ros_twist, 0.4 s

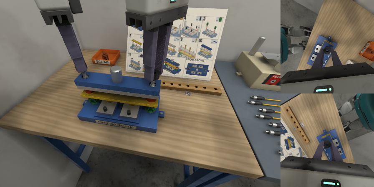R 411 -56 184, 0 0 -100, -69 72 0, 29. L 463 148 184, 0 0 -100, 93 36 0, 29. Base. Head -3 45. Camera 151 -5 364, 71 -4 -70, -6 -100 0

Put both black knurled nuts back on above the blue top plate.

right_twist: {linear: {x: 0.003, y: 0.001, z: -0.029}, angular: {x: 0.00, y: 0.00, z: 0.00}}
right_gripper: {position: 0.020}
left_twist: {linear: {x: -0.001, y: -0.002, z: -0.031}, angular: {x: 0.00, y: 0.00, z: 0.00}}
left_gripper: {position: 0.020}
cmd_vel: {linear: {x: 0.000, y: 0.000}, angular: {z: 0.000}}
head: {pan: 0.00, tilt: 0.00}
